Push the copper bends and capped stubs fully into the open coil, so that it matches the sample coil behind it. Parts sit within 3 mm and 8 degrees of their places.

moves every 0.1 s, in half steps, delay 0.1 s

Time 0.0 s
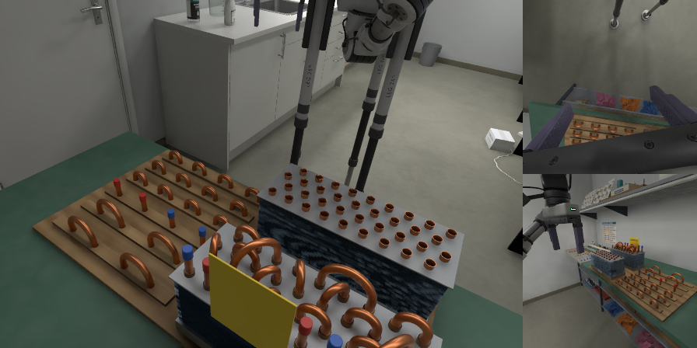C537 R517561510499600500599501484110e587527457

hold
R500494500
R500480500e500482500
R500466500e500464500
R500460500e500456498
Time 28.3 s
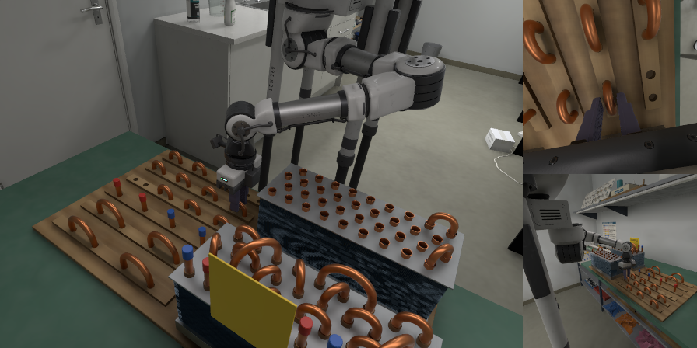C537 R498640401500600500555500584016e585559411

hold
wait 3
R500482500
R502458500
R507428495
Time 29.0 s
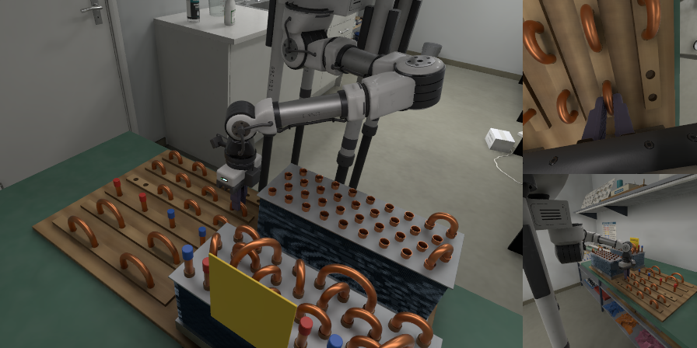C537 R498639401500600500555500584012e585558411

R513408492
R518394487
R522390485
R526390482
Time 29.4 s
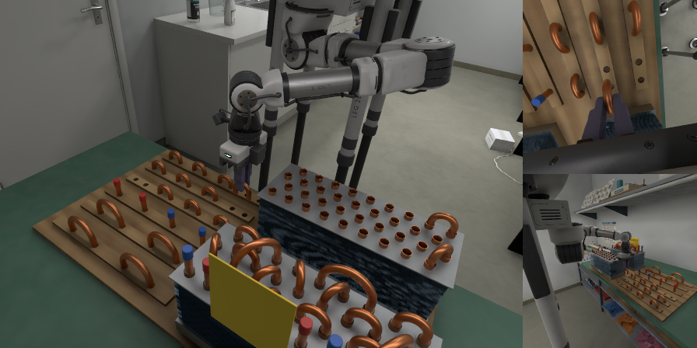C537 R500621399500600500555500584012e588549415

R529394480
R541400474
R551410464
R568428454
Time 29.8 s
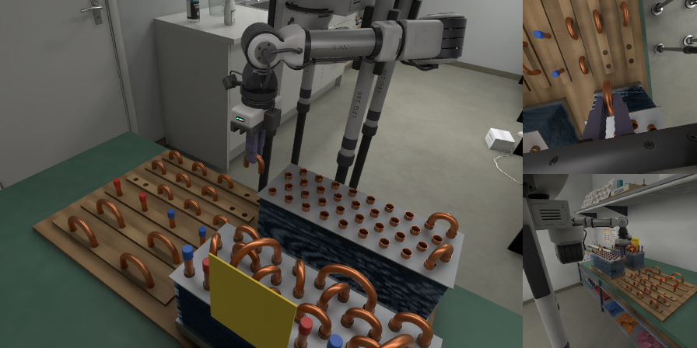C537 R506598395500600500555500584012e593539422

R581450446
R590476438
R592494436
R594504436
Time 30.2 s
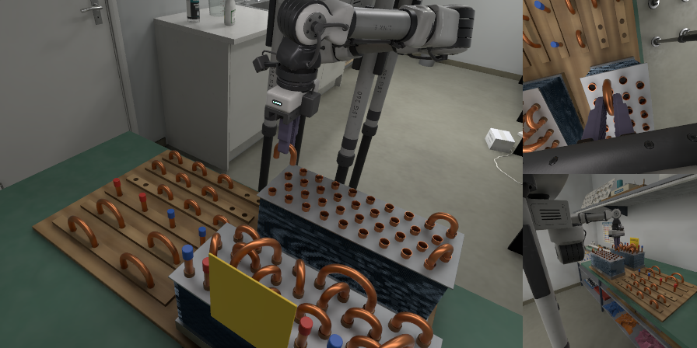C537 R523587384500600500555500584012e600538430

R596508436498500498500
R596510436
R594512436
R594512436
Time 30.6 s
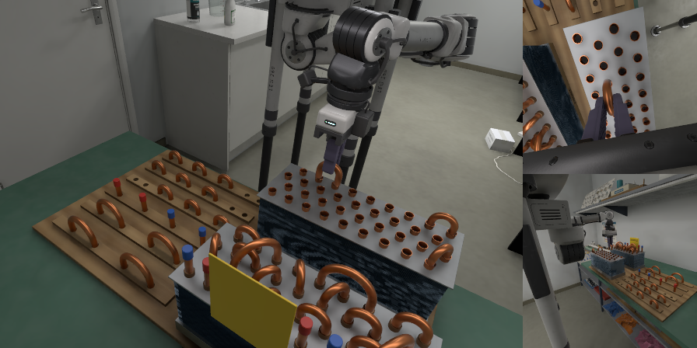C537 R545589369500600500555500584012e606544435

R594510436
R592512436
R588514439
R577518446
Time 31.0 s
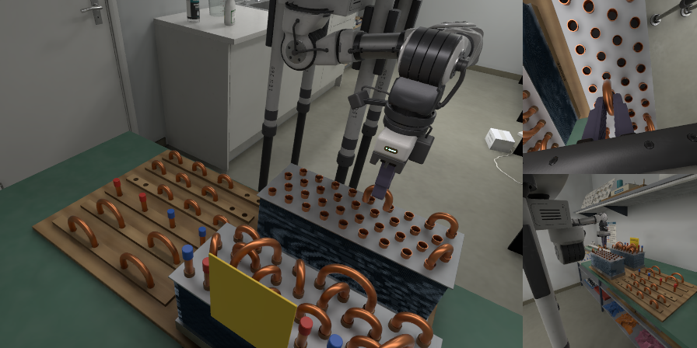C537 R562591358500600500555500584012e607546435

R562522457
R536526472
R514528488
R502518498
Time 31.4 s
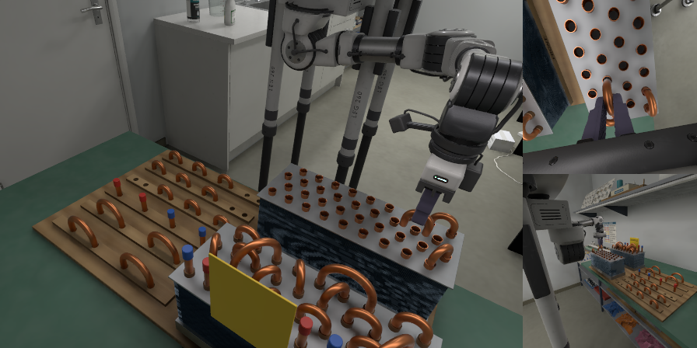C537 R576595349500600500555500584012e607549433

hold
hold
hold
R498506500
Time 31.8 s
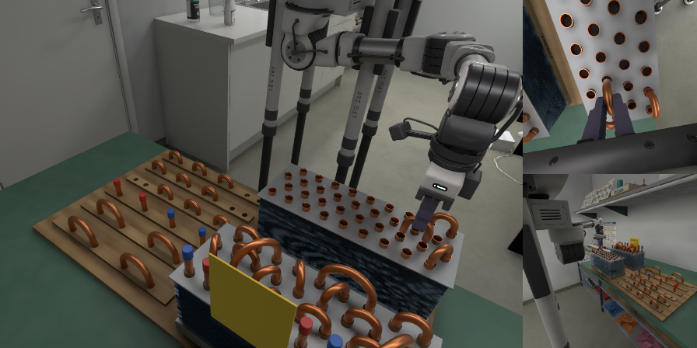C537 R576598349501600500555500584012e607550433

R498514500500498500500
R498520500
R500520498
R500518500
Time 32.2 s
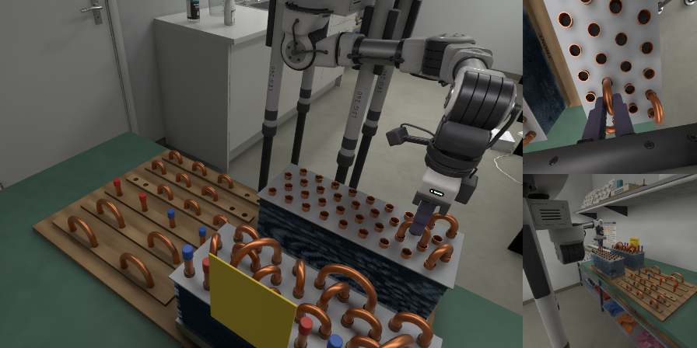C537 R576601349501600500554500584012e607552433

R500514500
R500508500
hold
hold
R500502500500500500510
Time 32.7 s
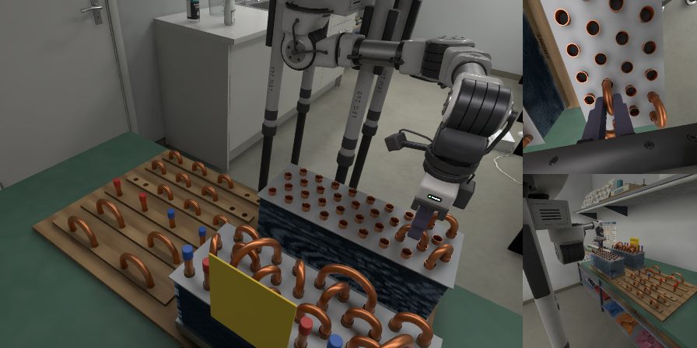C537 R576602349500600500554500584012e607553433

R500500500
hold
hold
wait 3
R500482500
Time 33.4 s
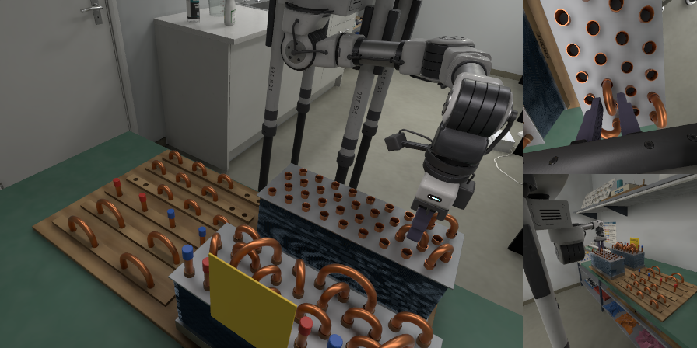C537 R576603349501600500554500584022e607553433

R498464500
R487450506
R473448512
R447458524
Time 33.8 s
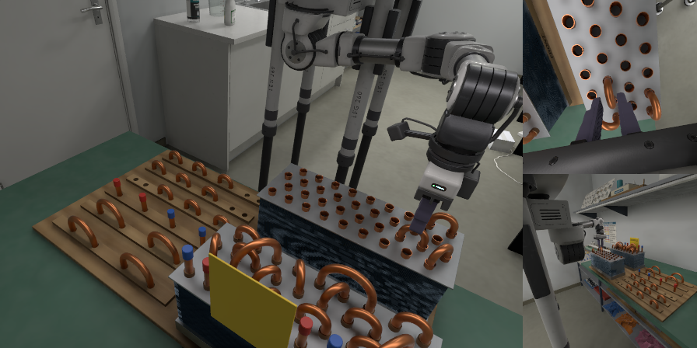C537 R575596349500600500554500584022e607550433

R422476536
R405492542
R401504545
R401512545
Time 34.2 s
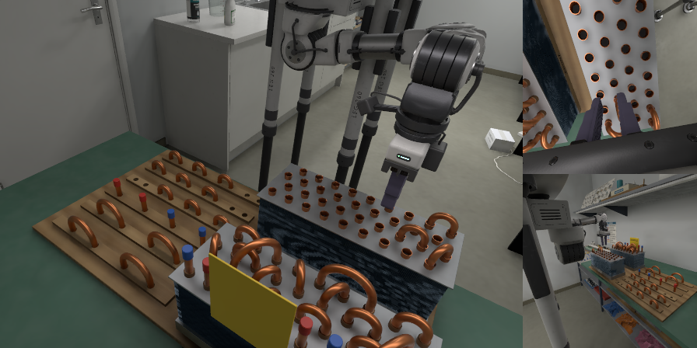C537 R560590356501600499554500584022e605546433

R403514544
R403514544
R401512545
R401514545
